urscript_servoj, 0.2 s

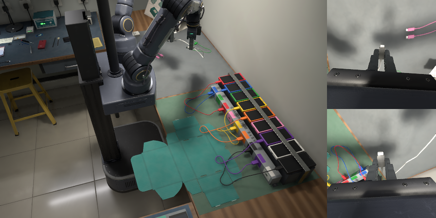R joints -14 31 25 103 -31 66 -100, 394 -29 237, 0 0 -100, 43 90 0, 15. L joints 32 26 63 125 -46 64 -112, 332 137 199, 0 0 -100, -14 99 0, 12. Torso joints 551. Base. Camera -86 -1170 998, 19 68 -71, 96 -28 -2
servoj([-0.2445, 0.5390, 0.4353, 1.7905, -0.5435, 1.1448, -1.7478]) # right
rq_move(221) # right
servoj([0.5545, 0.4592, 1.0998, 2.1786, -0.8073, 1.1152, -1.9535]) # left
rq_move(228) # left
set_torso([0.551])
set_base([0.000, 0.000, 0.0000])

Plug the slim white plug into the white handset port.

servoj([-0.2679, 0.5453, 0.3758, 1.7564, -0.5305, 1.1466, -1.5599]) # right
rq_move(255) # right
servoj([0.5167, 0.3967, 1.0539, 2.1604, -0.7342, 1.1093, -1.7106]) # left
rq_move(255) # left
